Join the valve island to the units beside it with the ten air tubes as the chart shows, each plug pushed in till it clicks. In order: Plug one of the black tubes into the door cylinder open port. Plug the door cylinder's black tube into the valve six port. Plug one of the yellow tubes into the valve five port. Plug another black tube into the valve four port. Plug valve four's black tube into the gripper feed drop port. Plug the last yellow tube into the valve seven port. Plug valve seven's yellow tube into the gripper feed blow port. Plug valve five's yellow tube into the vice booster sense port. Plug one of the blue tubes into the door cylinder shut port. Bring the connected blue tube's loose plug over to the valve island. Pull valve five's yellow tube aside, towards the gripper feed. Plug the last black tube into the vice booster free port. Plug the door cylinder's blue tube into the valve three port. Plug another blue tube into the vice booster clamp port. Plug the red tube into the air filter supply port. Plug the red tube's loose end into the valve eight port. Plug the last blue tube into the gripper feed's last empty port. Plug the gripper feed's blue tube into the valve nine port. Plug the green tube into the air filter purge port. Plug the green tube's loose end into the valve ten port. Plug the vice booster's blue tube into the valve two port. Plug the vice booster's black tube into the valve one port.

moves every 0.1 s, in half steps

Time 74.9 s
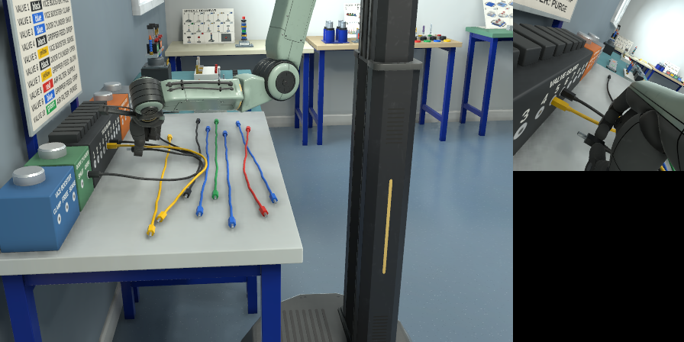C520 R420615600482596523498476597000t523542629i525567632m508554576r487552568e511567598

Rt502510495i501490494
hold
Rm500500501r500499501
hold
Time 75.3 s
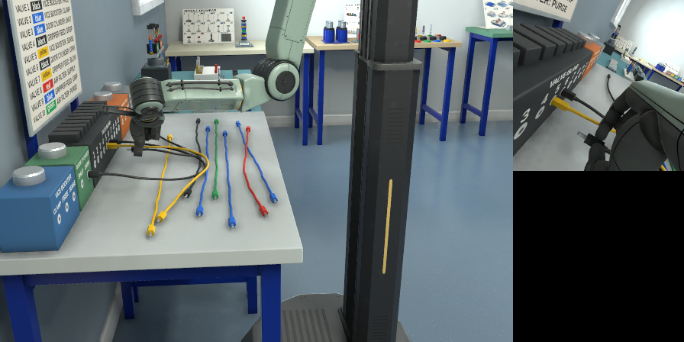C520 R420615599482596523498476597001t523541629i524567631m508554574r486552566e511567598

hold
hold
hold
hold
hold
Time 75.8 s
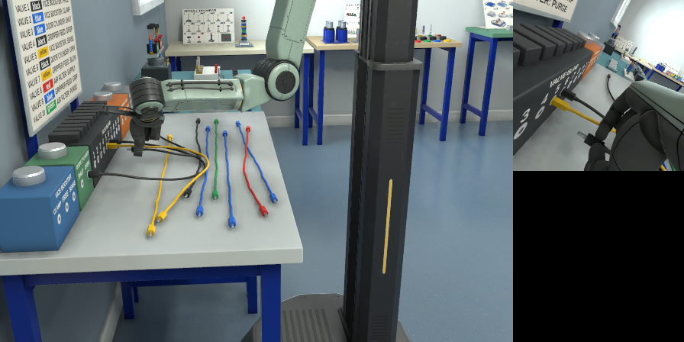C520 R420615599482596523498476597000t523541629i524567631m508554575r486552567e511567598

hold
hold
R472500501500494500500
R444500500500488500500
R440498500500486502500t501512495i502489494
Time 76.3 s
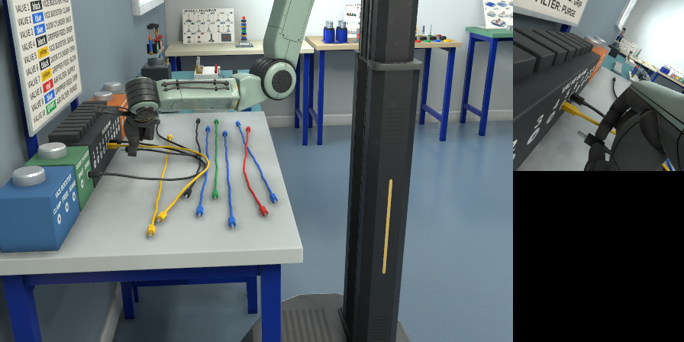C520 R414615599481596522493476597000t523541629i524567631m508554575r486552567e508566597

R452500500500488502500t501514493i503487492
R474498501t501516492i503486491
R492498502t502518491i503484489
Rt502517491
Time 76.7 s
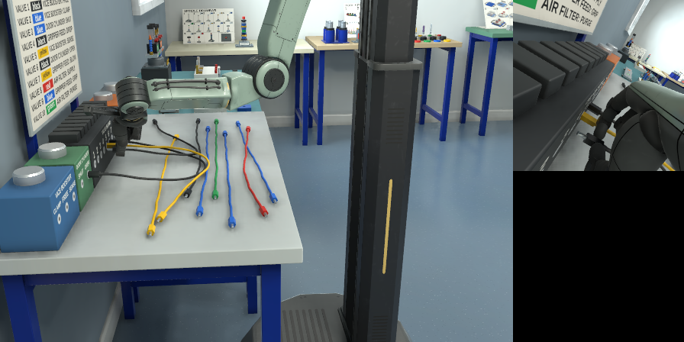C520 R407615600479595521488476596000t523542629i527567632m508554575r486552567e505565596

R500500500t501512494i500488493m500500499r500501499
Rt502510495i501490494
hold
Rm500500501r500500501
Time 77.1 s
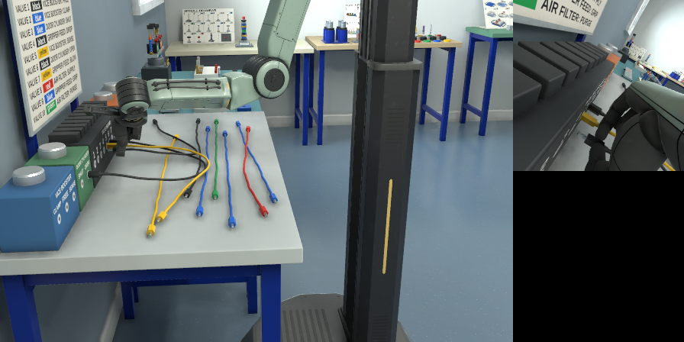C520 R407615600479595521488476596000t523541629i525567632m508554574r486553566e505565596

hold
hold
R496500500
R490500502
R486500502
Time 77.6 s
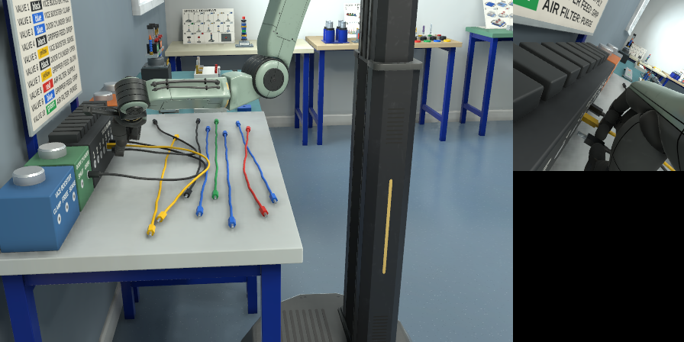C520 R406615600478595521488476596000t523541629i525567632m508554576r486552567e504565596

R488502500
R488502500
R488500500
R490498500
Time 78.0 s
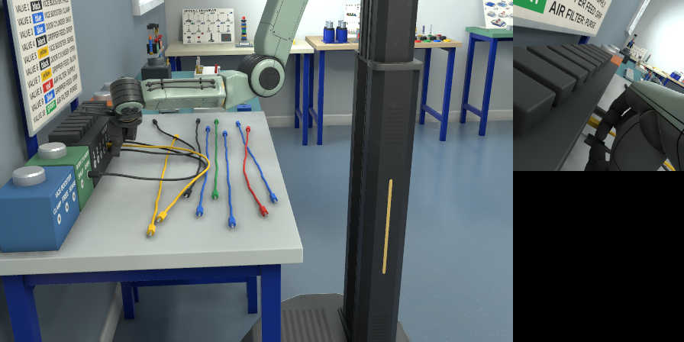C520 R404615600479595521488476596000t523541629i525567632m508554576r486552567e502564595

Rt502513493i502488492
Rt503515492i503486491
Rt503517491i504484490
Rt503520490i504481488
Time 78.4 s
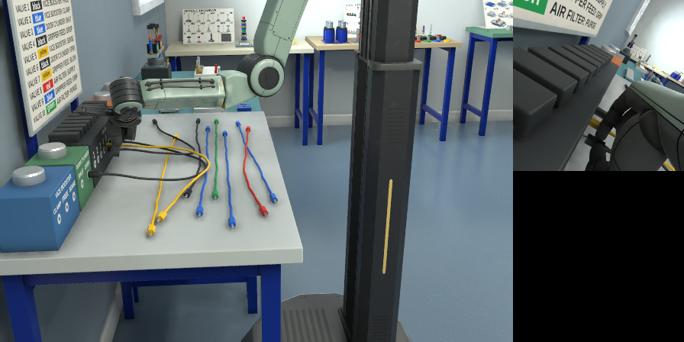C520 R404615600479595521488476596000t522541629i524567632m508554576r486552567e501564595

R492500498t504521488i505480486
R486500498t503519490i504482488
Rt502509496i502491495
Rt500499500i500499500
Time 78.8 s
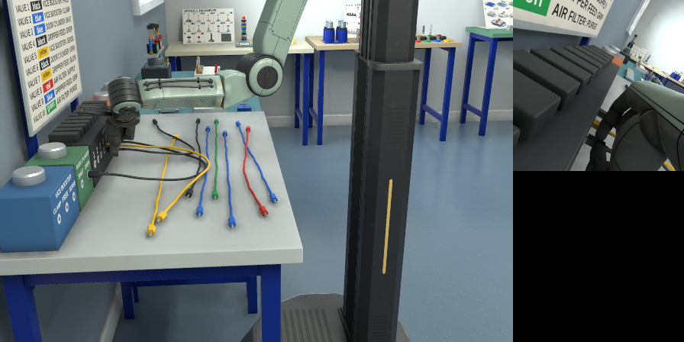C520 R403615600479595521489476596000t522541629i525567632m508554576r486552567e500564595

Ri500501500
Rt501499500
R496502500t501499500i500502500
Rt501498500i500502500
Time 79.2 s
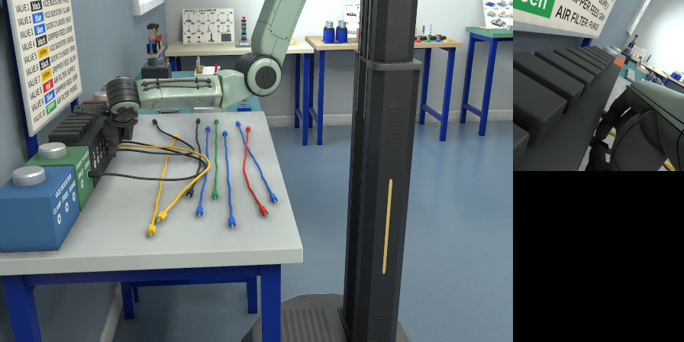C520 R402615599479595521488476596003t522540629i524569632m508554576r486552567e500564594

Rt500494500i499507500m500499502r500499502
Rt500493500i499508499m500499506r501497506
Rt500496500i499505499m500500507r501497508
Rt500500499m500500507r501497508
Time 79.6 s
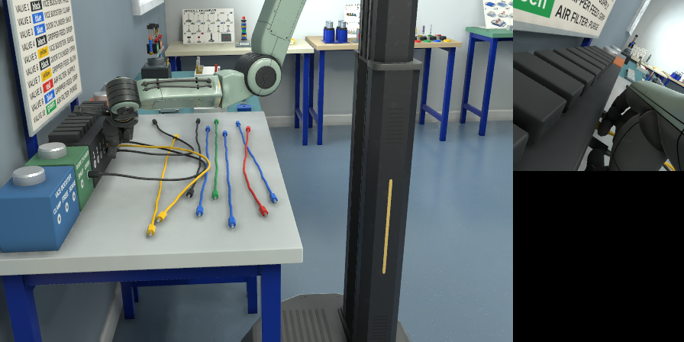C520 R402615599479595521488476596012t522534629i523576631m508553581r487550573e500564594

R516502499500504500500t500503500m500500507r500499506
R536504499500512502500t500501500i500499500m500499507r500500504
R534504499500512502500t500503500i501495500
Rt500504500
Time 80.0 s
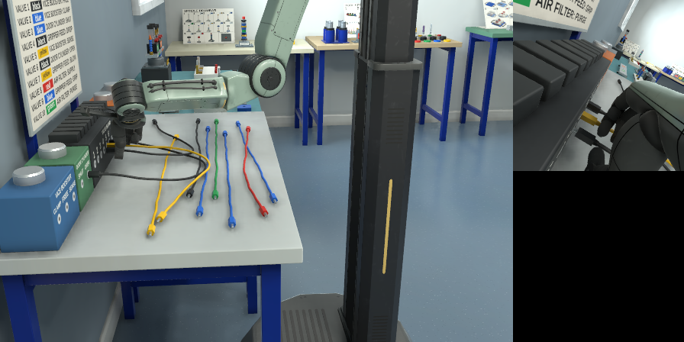C520 R407615599479595522495476597008t522536629i524574631m508553589r487549579e502565595

R502500500i501495500
Rt500503500i500495500
Rt500502500i500495500
Rt500502500i501495500
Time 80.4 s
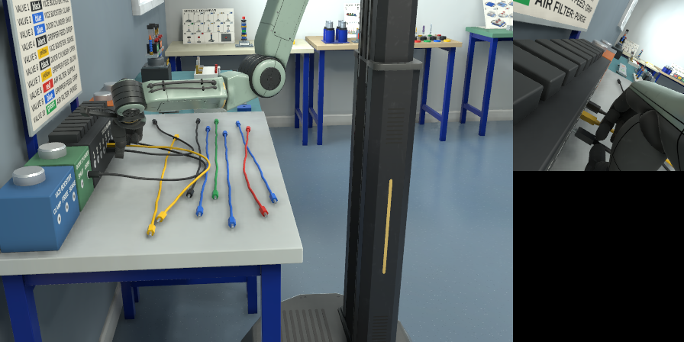C520 R407616599479595523495476597001t522540629i524568631m508553590r487549579e502565595

Rt500504500i501494500
Rt500504500
Rt500505500
Rt500505499i500500499
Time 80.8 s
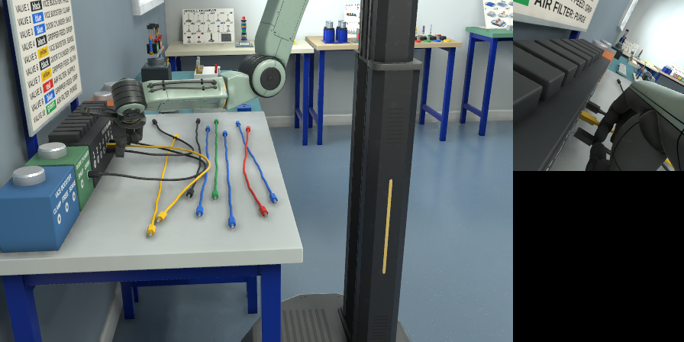C520 R407615599479595523495476597000t522543630i525564632m508553590r487549579e502564595

Rt501504498i501495497m500500499
Rt501504497m500500498r500500498
R490498500i501493497m500500497
R478494497m500500497r500500497
